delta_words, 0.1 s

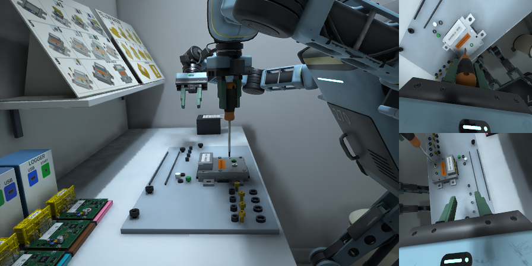R -34 125 963, -5 75 -66, -100 -1 7, 42. L 76 99 743, -1 100 -1, 88 1 48, 33. Base. Camera 308, -1 23 97, 100 4 0

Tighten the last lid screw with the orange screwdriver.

R right 0 L left 7 down 1 near 9 tipaway 1 ccw 26 close 32 B500500500
